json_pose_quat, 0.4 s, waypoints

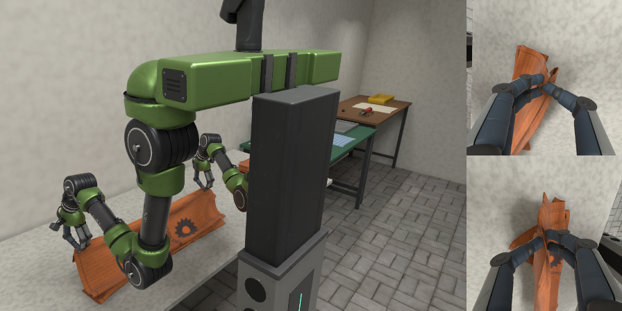R 526 -357 956, -18 0 -98, -98 -12 18, 1, tips 0 -8 142, 12 9 144, -12 10 145. L 513 248 957, -17 -1 -99, 93 32 -16, 0, tips 0 5 141, 12 -8 144, -12 -7 144. Base. Camera -470 651 1670, 59 -72 -36, -76 -65 3
{"right": {"position": [0.526, -0.357, 0.956], "rotation": [0.061, 0.745, -0.661, -0.067], "gripper": 0.001, "thumb": [0.000, -0.008, 0.142], "index": [0.012, 0.009, 0.144], "middle": [-0.012, 0.010, 0.145]}, "left": {"position": [0.513, 0.248, 0.957], "rotation": [0.067, -0.579, -0.811, 0.053], "gripper": 0.000, "thumb": [0.000, 0.005, 0.141], "index": [0.012, -0.008, 0.144], "middle": [-0.012, -0.007, 0.144]}, "base": [0.000, 0.000, 0.000]}

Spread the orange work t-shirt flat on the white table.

{"right": {"position": [0.559, -0.356, 0.936], "rotation": [0.070, 0.739, -0.666, -0.075], "gripper": 0.000, "thumb": [0.000, 0.016, 0.127], "index": [0.012, -0.011, 0.134], "middle": [-0.012, -0.011, 0.134]}, "left": {"position": [0.547, 0.250, 0.937], "rotation": [0.078, -0.584, -0.806, 0.060], "thumb": [0.000, -0.016, 0.127], "index": [0.012, 0.011, 0.134], "middle": [-0.012, 0.011, 0.134]}}
